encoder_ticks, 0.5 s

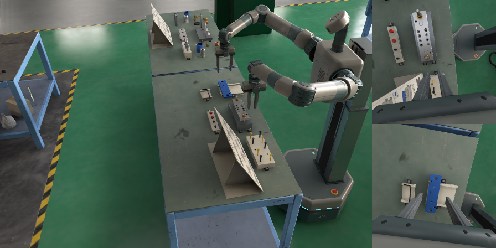R joints 117 49 -119 93 -73 81 -55, 635 -361 163, 0 0 -100, -100 -6 0, 76. L joints 112 33 -102 109 -73 84 -15, 559 136 196, 1 -1 -100, -100 -4 -1, 26. Torso joints 681. Base. Camera 1010 1671 1360, -3 -78 -63, -100 8 -5
3377,2603,689,3106,1216,2966,1422,76,3318,2429,888,3283,1214,3006,1876,26,681,0,0,2048

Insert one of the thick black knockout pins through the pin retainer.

3376,2602,689,3105,1216,2966,1421,76,3266,2578,835,3403,1117,2966,1851,26,681,0,0,2048
